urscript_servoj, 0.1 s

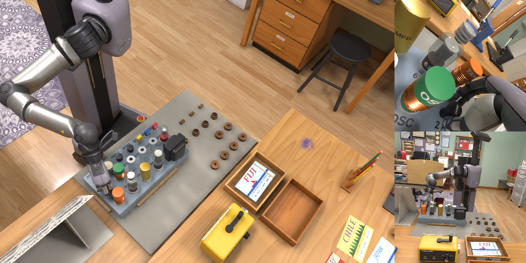R joints 123 121 57 119 -132 -67 45, 352 -481 93, 0 -1 -100, 78 -63 0, 27, tips 12 19 105, 20 59 106, 5 59 106, -8 34 55. Torso joints 683. Base. Camera 723 -791 1089, -17 54 -82, 89 44 11
servoj([2.1477, 2.1084, 0.9885, 2.0733, -2.3054, -1.1657, 0.7938])
rq_move(169)
set_thumb([0.012, 0.019, 0.105])
set_index([0.020, 0.059, 0.106])
set_middle([0.005, 0.059, 0.106])
set_ring([-0.008, 0.034, 0.055])
set_torso([0.683])
set_base([0.000, 0.000, 0.0000])

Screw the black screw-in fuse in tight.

servoj([2.1294, 2.1238, 1.0168, 2.0462, -2.2091, -1.1008, 0.6230])
set_thumb([0.012, 0.018, 0.105])
set_index([0.020, 0.059, 0.105])
set_base([0.000, 0.000, -0.0001])
